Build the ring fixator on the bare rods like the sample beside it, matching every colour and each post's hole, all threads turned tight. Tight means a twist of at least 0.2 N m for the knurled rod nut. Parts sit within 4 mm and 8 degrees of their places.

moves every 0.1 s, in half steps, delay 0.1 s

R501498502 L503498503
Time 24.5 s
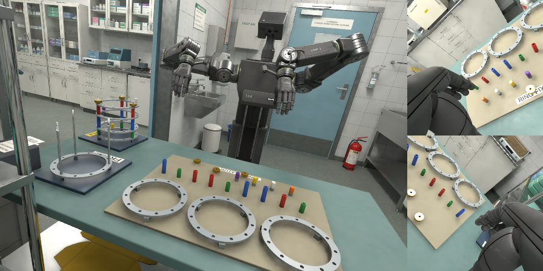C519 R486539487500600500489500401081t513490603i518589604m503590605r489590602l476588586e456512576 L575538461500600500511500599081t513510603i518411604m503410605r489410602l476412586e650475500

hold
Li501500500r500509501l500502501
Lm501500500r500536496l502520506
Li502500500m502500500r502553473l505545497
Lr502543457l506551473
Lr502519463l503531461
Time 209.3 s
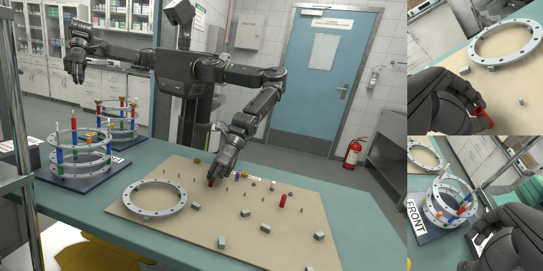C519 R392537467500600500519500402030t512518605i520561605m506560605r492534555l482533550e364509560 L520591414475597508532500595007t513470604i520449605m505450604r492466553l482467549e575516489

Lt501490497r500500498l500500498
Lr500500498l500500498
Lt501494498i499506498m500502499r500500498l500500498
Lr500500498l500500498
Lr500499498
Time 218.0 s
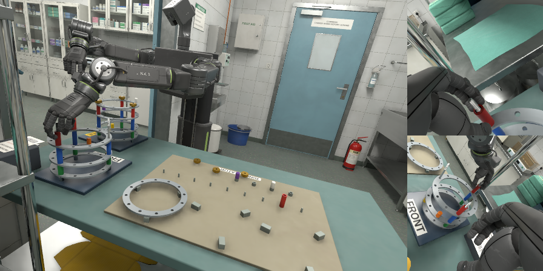C519 R392537467500600500519500402030t512518605i520561605m506560605r492534555l482533550e364509560 L412562397476597504532504595023t512478604i520443606m505443605r492467555l482467550e495521458

hold
L510484500
L523468497
L555452494500498502500
L586446493500496500500
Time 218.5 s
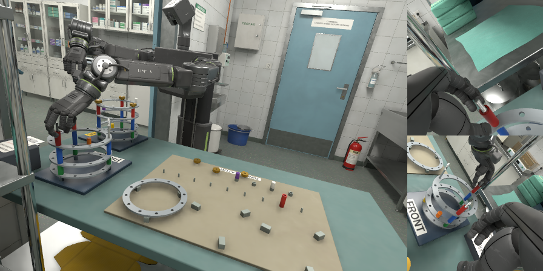C519 R391537467500600500519500402030t512518605i520561605m506560605r492534555l482533550e364509560 L415558397476597504532504595023t512478604i520443606m505443605r492467555l482467550e498519458

L616464494500494500500
L634488498502492500500
L644508500502492500500
L649518504502492500500
L649520504502492500500e625504521
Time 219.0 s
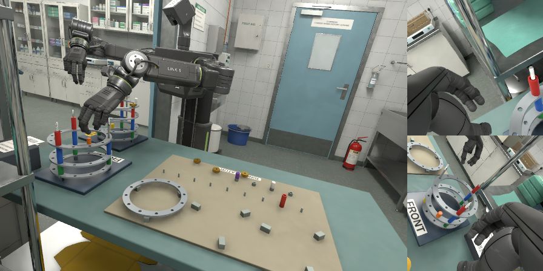C519 R392537467500600500519500402030t512518605i520561605m506560605r492534555l482533550e364509560 L441555395475597503527504596023t512478604i520443606m505443605r492467555l482467550e523519457

L651522506502492500500
L649522506502490500500
L651524506502490499500
L649524506502490499500
L649522506502492499500
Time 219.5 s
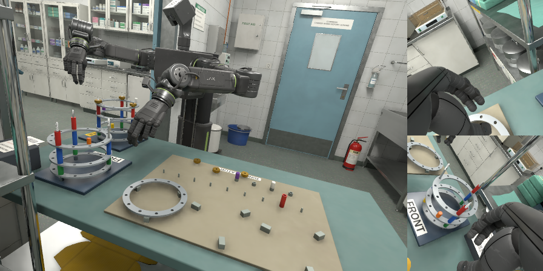C519 R392537467500600500519500402030t512518605i520561605m506560605r492534555l482533550e364509560 L471561396475597502520503598023t512478604i520443606m505443605r492467555l482467550e547519465

L647520505502492500500
L647522505502492500500
L649520506502490500500
L649522506502490500500
L649520506502490500500
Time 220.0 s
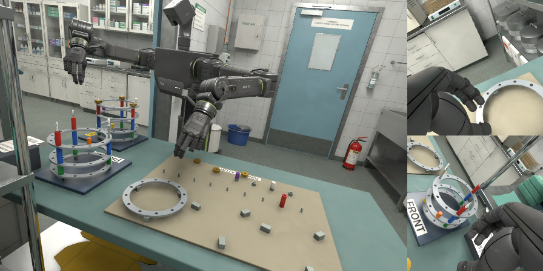C519 R392537467500600500519500402030t512518605i520561605m506560605r492534555l482533550e364509560 L500565396474597502514502599023t512478604i520443606m505443605r492467555l482467550e564518477

L647522505500490498500
L647520505500490498500
L647520503500490498500
L649522504502492500500
L649522504502492500500
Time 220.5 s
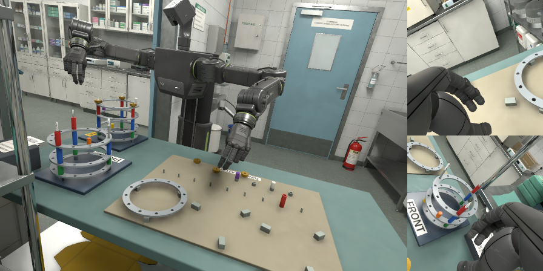C519 R392537467500600500519500402030t512518605i520561605m506560605r492534555l482533550e364509560 L530570397474597501508501600023t512478604i520443606m505443605r492467555l482467550e574515487

L649520504500490500500
L647520505500490500500e519502525
L647520505500490500500e514508518
L645522505500490500500e508512508
L634532504500492498500e499514496
